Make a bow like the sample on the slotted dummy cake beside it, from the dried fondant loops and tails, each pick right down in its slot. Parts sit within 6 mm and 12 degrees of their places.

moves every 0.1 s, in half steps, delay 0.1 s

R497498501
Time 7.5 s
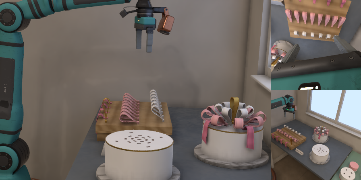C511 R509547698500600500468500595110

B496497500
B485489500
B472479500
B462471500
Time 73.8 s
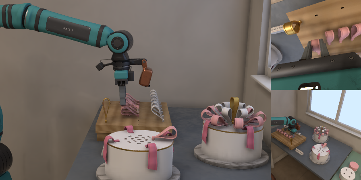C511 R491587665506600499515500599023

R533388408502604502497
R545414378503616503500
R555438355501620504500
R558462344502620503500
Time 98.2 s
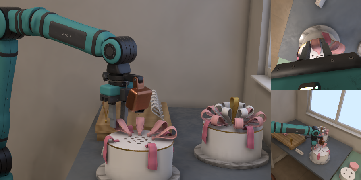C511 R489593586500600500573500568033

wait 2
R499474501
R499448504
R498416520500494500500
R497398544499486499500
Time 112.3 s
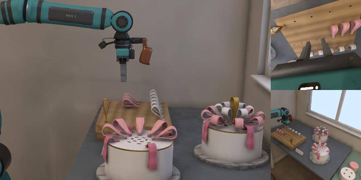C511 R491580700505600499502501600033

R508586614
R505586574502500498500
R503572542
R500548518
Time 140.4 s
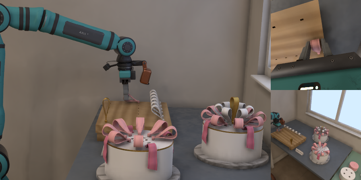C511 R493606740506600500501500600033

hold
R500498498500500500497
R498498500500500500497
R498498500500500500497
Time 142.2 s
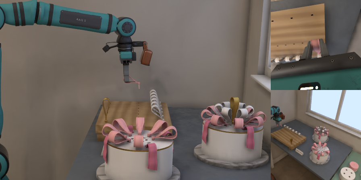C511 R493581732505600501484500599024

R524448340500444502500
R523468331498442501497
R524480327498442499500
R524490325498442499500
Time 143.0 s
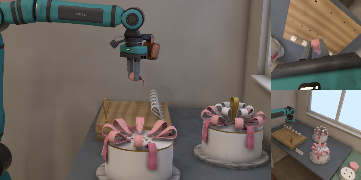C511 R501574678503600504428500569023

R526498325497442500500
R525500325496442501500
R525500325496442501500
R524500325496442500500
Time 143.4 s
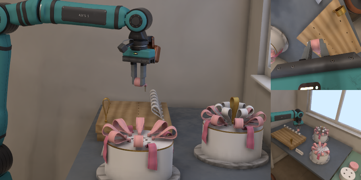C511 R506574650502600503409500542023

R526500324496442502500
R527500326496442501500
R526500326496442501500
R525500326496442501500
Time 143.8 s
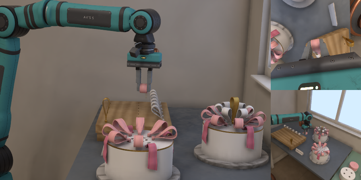C511 R511574618500600503400500507023

R525500326496442498500
R526500325496442500500
R527500325498442500500
R527500326498442500500
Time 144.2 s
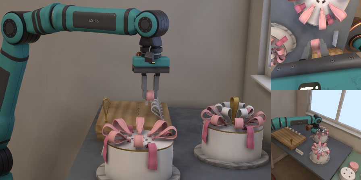C511 R515574590500600502403500475023

R525500325498442500500
R524500330496444499500
R523502339496446499500
R520506363496454498500
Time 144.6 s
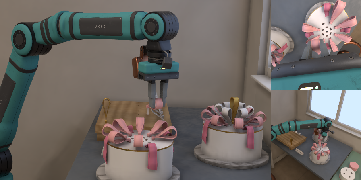C511 R519574566500600501414501449023

R516510394498464499500
R509510431497476501500
R503506462
hold
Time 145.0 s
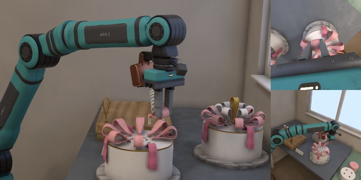C511 R521576551500600500424500435023

R498498499498498499500
R499498502
hold
hold
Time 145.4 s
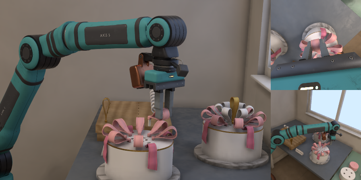C511 R521576551500600500424500435023

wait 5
R497496503
hold
hold
R496524502
R497550500
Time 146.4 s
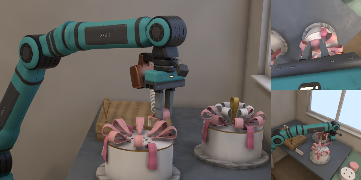C511 R521577551500600500424500435023

R497566500
R497562500
R496550502
R496540502
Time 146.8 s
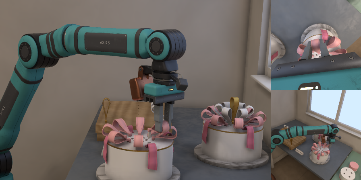C511 R521587551500600500424500435023

R497534503
R499530502
R499520502
hold
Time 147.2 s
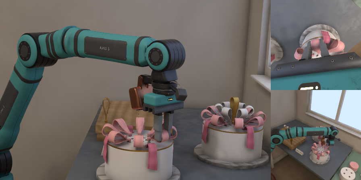C511 R521593551500600500424500435023

hold
hold
R496496502500500500510
hold
hold
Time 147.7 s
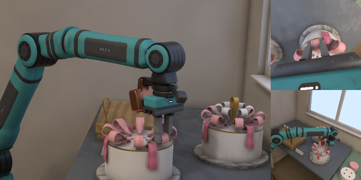C511 R521593551500600500424500435033

hold
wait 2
R499474502
R498450506500504500500
R499424528500520500500
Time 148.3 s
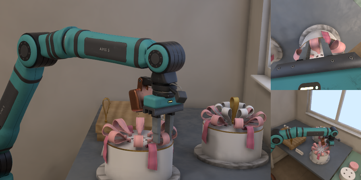C511 R521592551500600500424500435033

R498414558502542501500
R498428601502564501500
R496450635502580501500
R498476658503588499500
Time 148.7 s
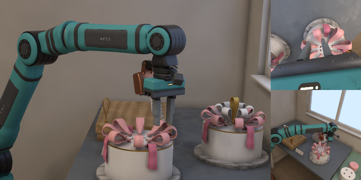C511 R521579564499600501408500460033

R498488668503592499500
R498494668502592499500
R497496670504592499500
R497496670504592498500
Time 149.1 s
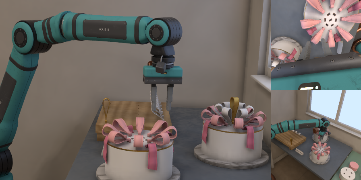C511 R521578587500600501400500503033

R496498669504592500500
R498498669504592499500
R499500669504592499500
R498502668503592496500
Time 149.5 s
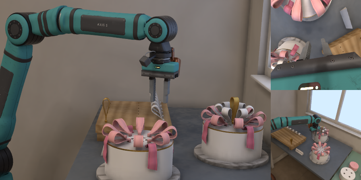C511 R521579614501600502415500552033

R498506668502592496500
R498512667503592497500
R499518665503592497500
R498530654502588497500
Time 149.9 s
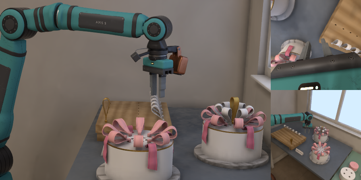C511 R521581645504600502457500590033

R498538634502580496500
R496546600501564498500
R497546565502548498500
R498534534502530498500
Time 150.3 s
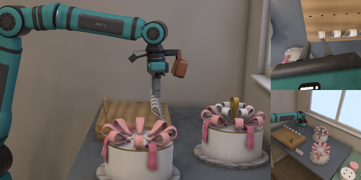C511 R521587662505600500492501600033

hold
hold
hold
hold
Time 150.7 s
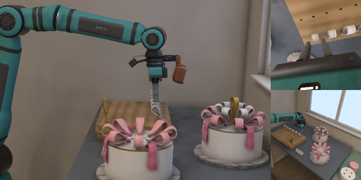C511 R522590665506600500502500600033

R498524500
R498550500
R498566500
R498560500
R498536502
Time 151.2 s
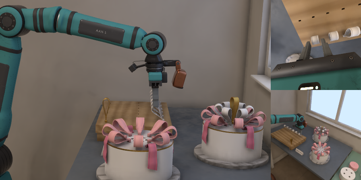C511 R522598664506600500502500600033

hold
R498502502
hold
hold
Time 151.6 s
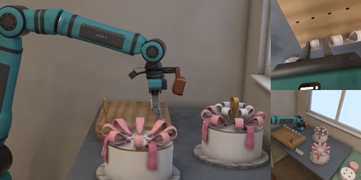C511 R522601665506600500502500600033

R498498500498500500497
hold
R498498500500500500497
R498496502500500500497
hold
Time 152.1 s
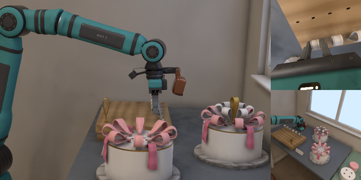C511 R522602664506600500502500600027

R496496502500500500497
hold
R496498500500500500497
R498498500
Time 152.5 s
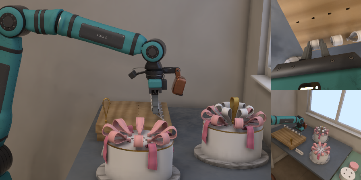C511 R521601665506600500502500600022

R498498500500500500497
hold
R498498502500500500497
R498484502
R496462502
R494434502
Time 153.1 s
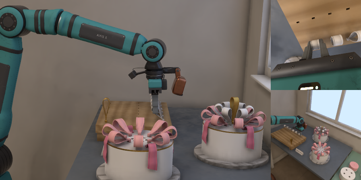C511 R522600665505600500501500600022

R492412500500500498500
R492396496500516498500
R494386490500548500500
R495380474500580502500
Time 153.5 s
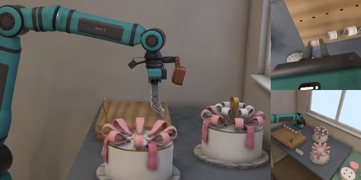C511 R521587664506600500505500600022

R495380452500602502500
R494390426500610502500
R492406400501614502497
R492424385501616502497
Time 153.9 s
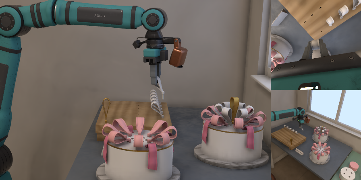C511 R520569656504600497556500583022

R493442373501618502500
R491458366501618501500
R492470363502618501500
R492480360502616501500
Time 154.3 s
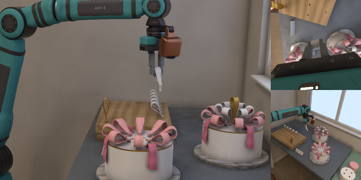C511 R520560636502600497595499531022

R492488360502616500500
R492494359500616500500
R493498360500618500500
R493498359500618500500
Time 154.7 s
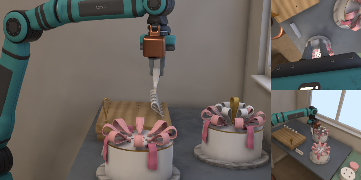C511 R519558610500600498591500459022

R495502360502618499500
R494504360502616499500
R492508360501616499500
R493514365501612498500
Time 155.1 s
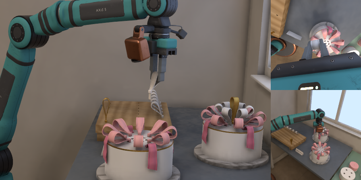C511 R518559588499600500548500412022

R493522375501606498500
R495530399500592500500
R495534430500574500500
R496530458498550500500
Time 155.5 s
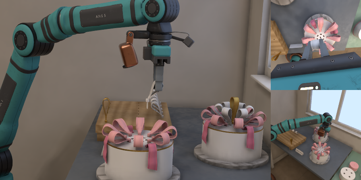C511 R518563571500600501500501400022

R497518482
hold
hold
R496498501500500500497
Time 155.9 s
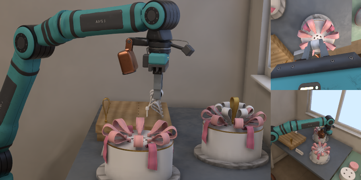C511 R518566567500600500484500401022

hold
hold
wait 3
R500522502500500500497
R500548502
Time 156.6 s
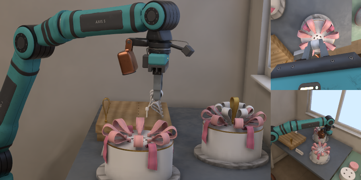C511 R517567567500600500484500401022

R500574502
R498580500
R498570500
R496554501
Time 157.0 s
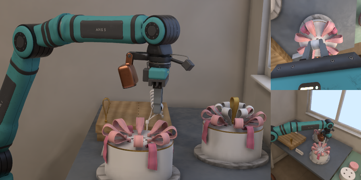C511 R518581567500600500484500401022

R498540502
R496532503
R496528503
R498526500
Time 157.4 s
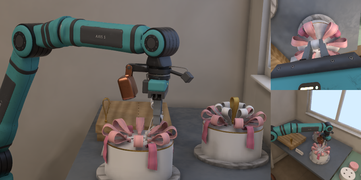C511 R518586567499600500484500401022

R498516500
hold
hold
hold
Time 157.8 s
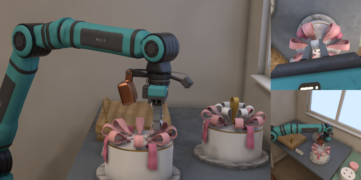C511 R518589567500600500484500401022

R498498502500500498512
hold
hold
R496496501
hold
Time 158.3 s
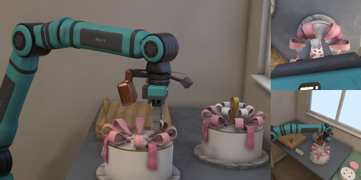C511 R518589567500600500484500401034

hold
hold
R498470500
R498440502
R499398504500494500500
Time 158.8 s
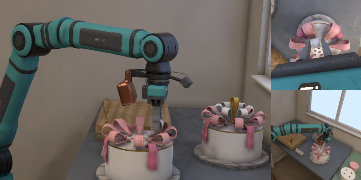C511 R518585567500600500484500401034

R497376517500480500500
R499384555500448502500
R499410601500414502500
R501444642500390502500
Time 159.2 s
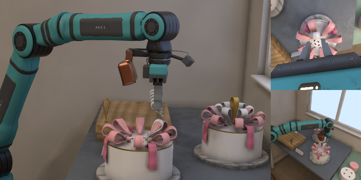C511 R518570571500600500499500400034

R502470660500378502500
R501486666498376502500
R503494666497376501500
R502496668497376501500
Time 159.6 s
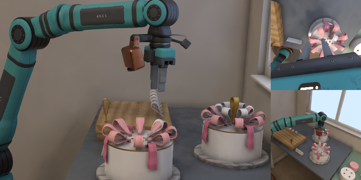C511 R519565596499600499561500421034

R502496667499376501500
R503498667498374501500
R502500668498374501500
R503504669500374500500
